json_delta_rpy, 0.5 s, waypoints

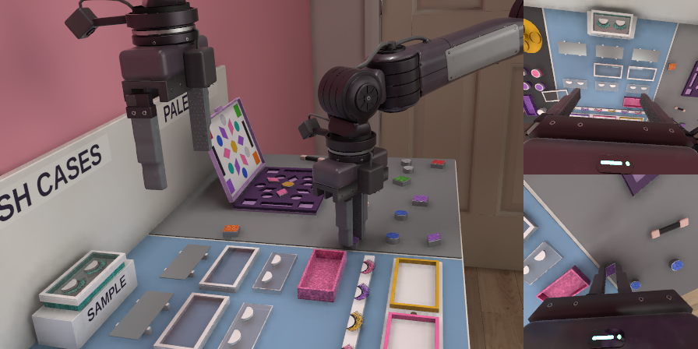R 320 -20 18, 0 0 -100, -53 -85 1, 18. L 469 202 208, 0 0 -100, 0 -100 0, 110. Base. Camera 212 715 391, 29 -89 -35, -96 -29 -7

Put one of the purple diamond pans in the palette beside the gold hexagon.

{"right": {"position": {"x": 75.6, "y": -116.3, "z": 24.6}, "rotation": {"roll": 0.4, "pitch": 0.2, "yaw": 21.0}, "grip": 0.11}, "left": {"position": {"x": 0.1, "y": -0.3, "z": 0.0}}, "base": {"forward": 0.0, "left": -0.1, "turn_left": 0.0}}
